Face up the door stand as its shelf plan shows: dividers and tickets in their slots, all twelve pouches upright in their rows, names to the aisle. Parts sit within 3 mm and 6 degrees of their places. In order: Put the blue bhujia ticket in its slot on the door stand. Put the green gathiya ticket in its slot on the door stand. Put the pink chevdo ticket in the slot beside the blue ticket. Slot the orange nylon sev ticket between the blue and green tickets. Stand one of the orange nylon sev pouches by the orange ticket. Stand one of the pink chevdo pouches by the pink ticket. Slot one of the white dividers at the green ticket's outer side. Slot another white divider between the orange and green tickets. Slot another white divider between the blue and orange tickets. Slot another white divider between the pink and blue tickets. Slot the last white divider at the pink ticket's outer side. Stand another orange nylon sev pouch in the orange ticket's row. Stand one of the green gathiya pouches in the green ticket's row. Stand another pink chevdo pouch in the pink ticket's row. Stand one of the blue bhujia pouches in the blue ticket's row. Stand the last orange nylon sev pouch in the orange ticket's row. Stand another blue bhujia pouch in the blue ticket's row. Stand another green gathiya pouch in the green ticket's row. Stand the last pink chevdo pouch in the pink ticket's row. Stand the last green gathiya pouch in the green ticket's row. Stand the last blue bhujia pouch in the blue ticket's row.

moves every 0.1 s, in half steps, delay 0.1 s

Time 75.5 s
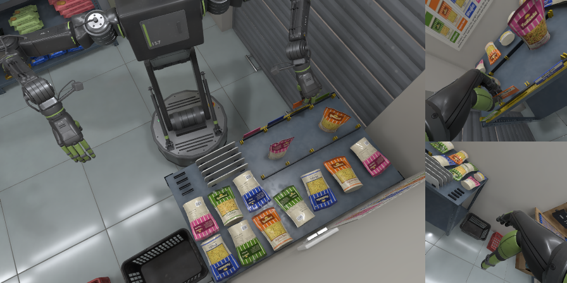C567 R380732346500600500549500413096t515488623i521606624m504606625r487607622l472604602e315701419 L581771407516599500458506591000t515461624i524448625m506446625r490459561l479460556e570703503

hold
hold
hold
hold
hold
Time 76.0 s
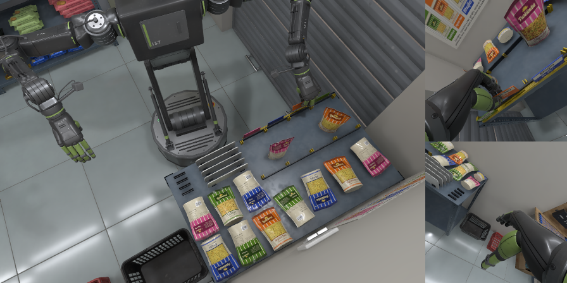C567 R380732346500600500549500413096t515488623i521606624m504606625r487607622l472604602e315701419 L581775407516599500458506591000t515461624i524448625m506446625r490459561l479460556e570704501

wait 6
L499506498506490501500
L499510498511480505500
L500518497508484504500
L502524499
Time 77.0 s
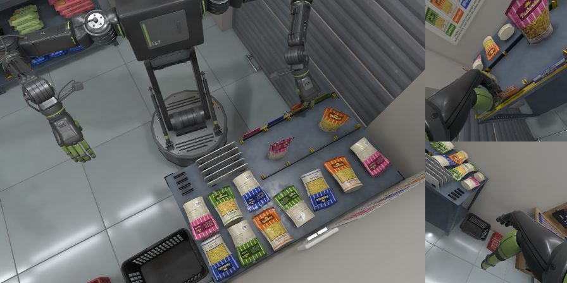C567 R380732346500600500549500413096t515488623i521606624m504606625r487607622l472604602e315701419 L581776407514599505452502587000t515461624i524448625m506446625r490459561l479460556e571705499

L501524502
L500518500
L500512500
L502510499
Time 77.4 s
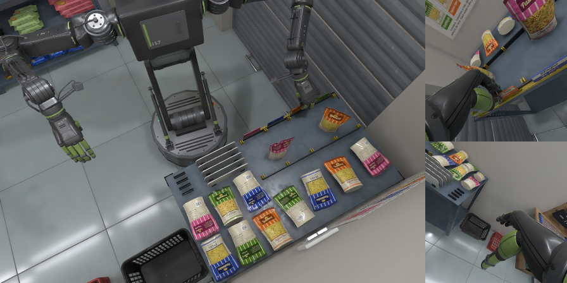C567 R380732346500600500549500413096t515488623i521606624m504606625r487607622l472604602e315701419 L581781407513599507449501586000t515461624i524448625m506446625r490459561l479460556e571706496

L502510499
L500510500
hold
hold
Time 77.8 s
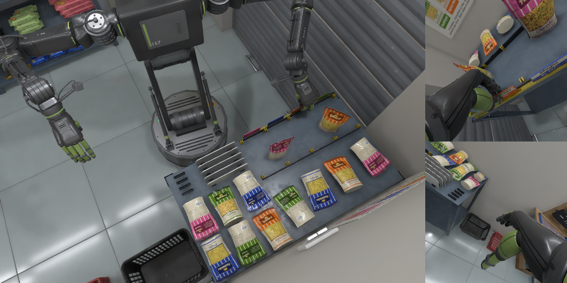C567 R380732346500600500549500413096t515488623i521606624m504606625r487607622l472604602e315701419 L581783406513599507449501586000t515461624i524448625m506446625r490459561l479460556e572706495

hold
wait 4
L494502499
L492504499498500504500
L494508499496500508500
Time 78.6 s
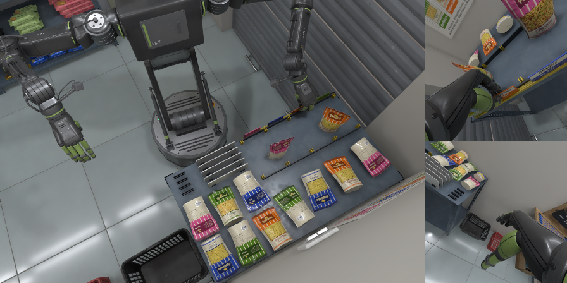C567 R380732346500600500549500413096t515488623i521606624m504606625r487607622l472604602e315701419 L581783406513599507449501586000t515461624i524448625m506446625r490459561l479460556e572707495

L501510502494500512500
L504512502493500515500
L505514504493500515500
L504510502494500509500
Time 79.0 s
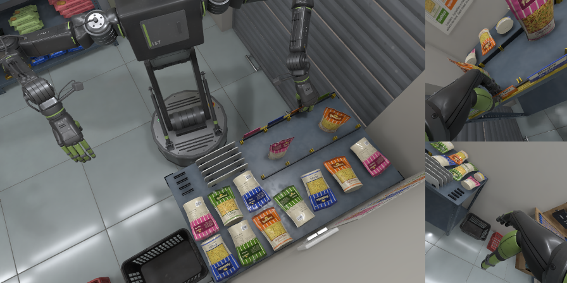C567 R380732346500600500549500413096t515488623i521606624m504606625r487607622l472604602e315701419 L581786406504600502449500586000t515461624i524448625m506446625r490459561l479460556e571706496

hold
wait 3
Lt500498499i500501500m500501500
Lt500499500i500499500m500501500
Lt500502500i500498500m500498500
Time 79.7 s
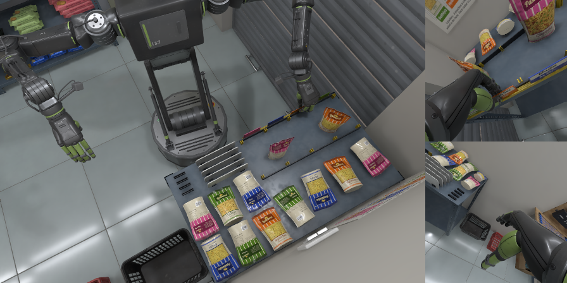C567 R380732346500600500549500413096t515488623i521606624m504606625r487607622l472604602e315701419 L581786406501600500449501586000t515462624i524448625m506447624r490459561l479460556e571706497

Lt500504500i500495500m500495500
Lt500508500i501488501m500490501r500500501l500500501
Li501488501m500488502r500500502l500500502
Lt501504500i500493500m500489502l500501502
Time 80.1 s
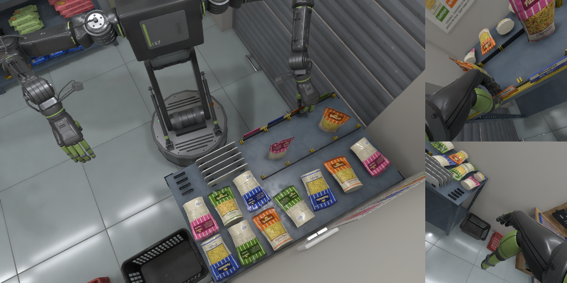C567 R380732346500600500549500413096t515488623i521606624m504606625r487607622l472604602e315701419 L581786406501600500449501586008t514466624i524443625m506444623r490459561l479460556e571706497

Lt501500500i499499500m500498501r500500502l500501502
L498492501r500500502l500500502
L498474501r500500502l500500502
L497462500500502500500r500500502
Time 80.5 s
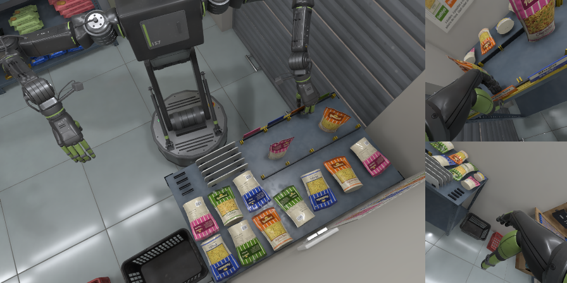C567 R380732346500600500549500413096t515488623i521606624m504606625r487607622l472604602e315701419 L581786406501600500449500586019t515470625i524436626m506435626r490460564l479461558e571706497

L496460498500504500500
L488456494500510500500
L475448488500516500500
L463436482501524502500
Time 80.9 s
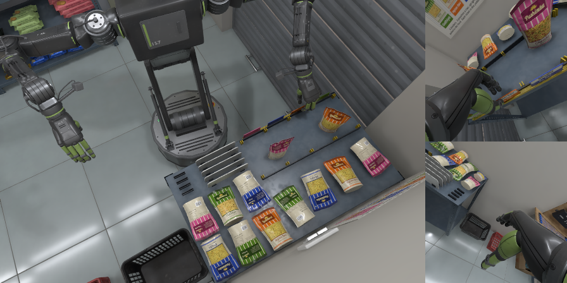C567 R380732346500600500549500413096t515488623i521606624m504606625r487607622l472604602e315701419 L580777405501600500452500588018t515469625i524437626m506436626r490460566l478461560e571704500

L452424477501534502500
L445414473500540500500
L442410472501540502500
L441410471501542502500
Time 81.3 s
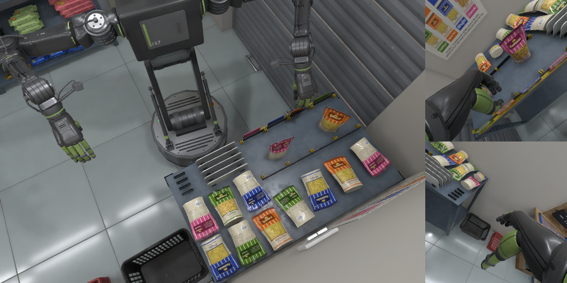C567 R380732346500600500549500413096t515488623i521606624m504606625r487607622l472604602e315701419 L570761401501600500474500597018t515469625i524437626m506436626r490460566l478461560e571703500

L441412471500542503500
L446418475500538503500
L456432479501532502500
Re500502500 L464448484501524502500e505490465
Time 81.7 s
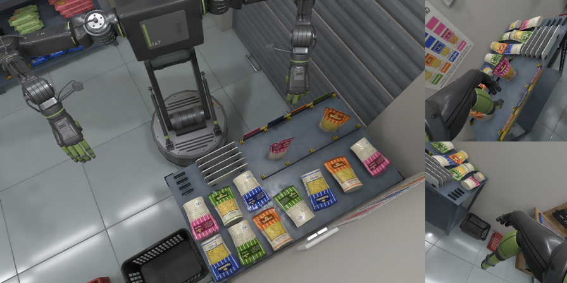C567 R380732346500600500549500413096t515488623i521606624m504606625r487607622l472604602e315701419 L557742394500600500504500600018t515469625i524437626m506436626r490460566l478461560e572703493

L474462487501518502500
L485478493500512500500
L494492499
hold
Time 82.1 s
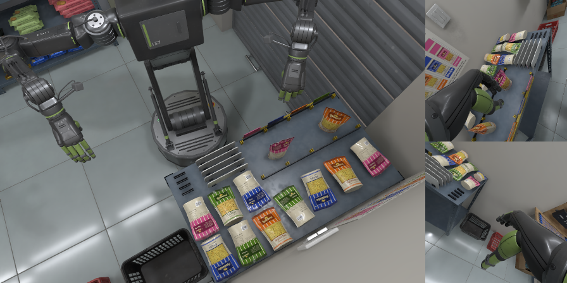C567 R380732346500600500549500413096t515488623i521606624m504606625r487607622l472604602e315701419 L552733392500600501519499598018t515469625i524437626m506436626r490460566l478461560e573702487

hold
L500502500
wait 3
L498502501
hold
hold
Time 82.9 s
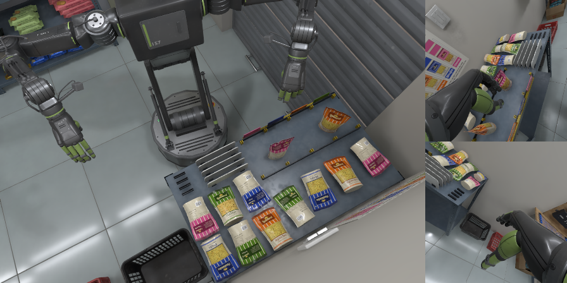C567 R380732346500600500549500413096t515488623i521606624m504606625r487607622l472604602e315701419 L551733391500600500519500598018t515469625i524437626m506436626r490460566l478461560e573702487

hold
B501502497
B502510487
B505521472
B508531458
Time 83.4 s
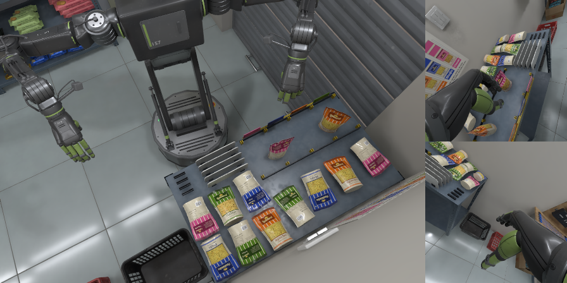C567 R379732347500600500548500412096t515488623i521606624m504606625r487607622l472604602e316701421 L551733390500600500521499598018t515469625i524437626m506436626r490460566l478461560e575702485

B510539446
B512545438
B514550431
B516553427
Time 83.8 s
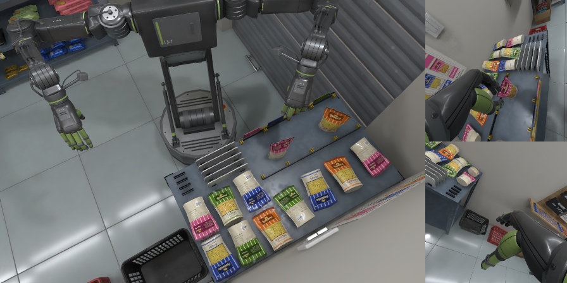C567 R378732358500600500534500406096t515488623i521606624m504606625r487607622l472604602e326701440 L554733374500600500535500594018t515469625i524437626m506436626r490460566l478461560e592702465

B516553427
B515551430
B512546437
B511540445
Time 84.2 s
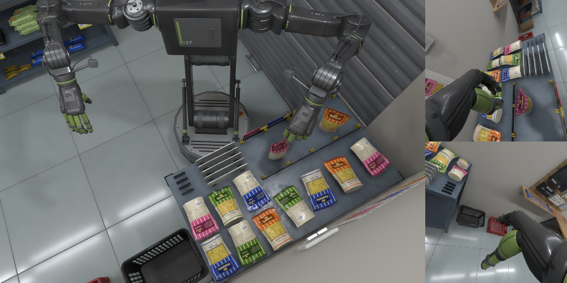C567 R379732373500600500513500401096t515488623i521606624m504606625r487607622l472604602e346701465 L555733351500600501555500584018t515469625i524437626m506436626r490460566l478461560e611702431

B508531457
B505522470
B503512484
hold
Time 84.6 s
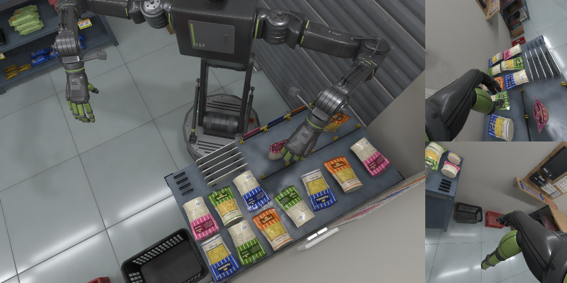C567 R381732383500600500499500400096t515488623i521606624m504606625r487607622l472604602e361701479 L552733337500600501566500575018t515469625i524437626m506436626r490460566l478461560e618702409

hold
hold
hold
hold
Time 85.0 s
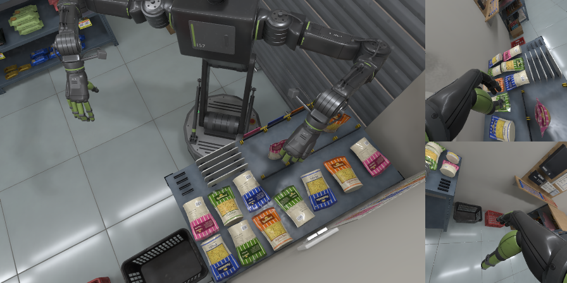C567 R381732384500600500499500400096t515488623i521606624m504606625r487607622l472604602e361701479 L551733336500600500566500575018t515469625i524437626m506436626r490460566l478461560e619702407

hold
hold
hold
Lt500502500i500497500
Lt499512502i500486502m500492501r500501505l501501501
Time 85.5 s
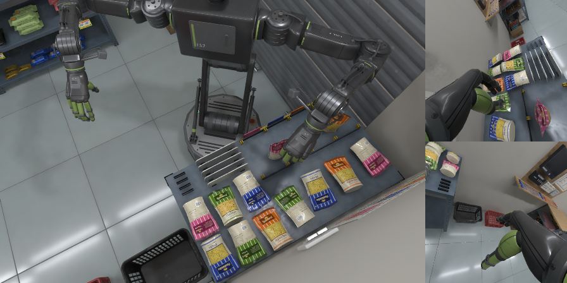C567 R381732383500600500499500400096t515488623i521606624m504606625r487607622l472604602e361701479 L552733336500600500566500575018t515469625i524437626m506436626r490460566l478461560e619702407

Lt499526502i499475502m500478502r499497528l501502516
Lt500533500i498466499m499471502r497469551l499488540
Lt501530496i497475497m498472499r496441547l493454545
Li498485496m498481498r497445524l492435522
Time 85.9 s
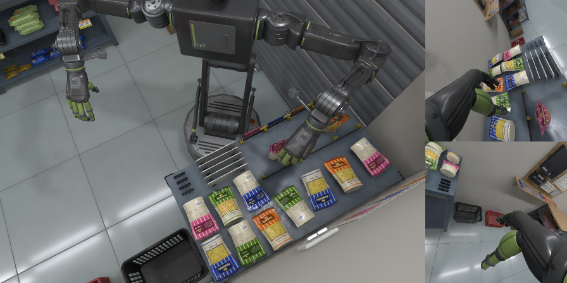C567 R381732383500600500499500400096t515488623i521606624m504606625r487607622l472604602e361701479 L552733336500600500566500575067t514494627i523409628m506415628r489455599l480463581e619702407

Lm499487497r501465503l495454502
Lr501485498l500480494
Lm500497499l501494497
Lr500497499l500496498
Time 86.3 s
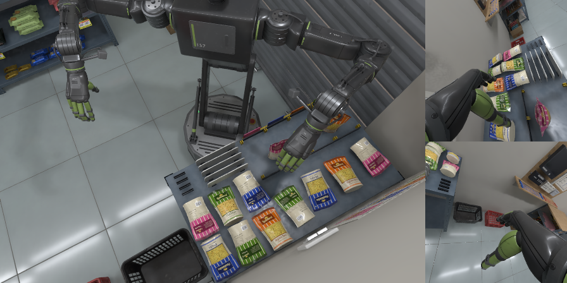C567 R381732383500600500499500400096t515488623i521606624m504606625r487607622l472604602e361701479 L552733336500600500566500575096t515512623i521399626m504394625r487396623l472400605e619702407

hold
L501500502t500494502i501500500m500504500r500503500l499504502
L511500509t500482502i500509500m500512500r500512500l500509505
L525498522500498500500t500484501m500513500r500512500
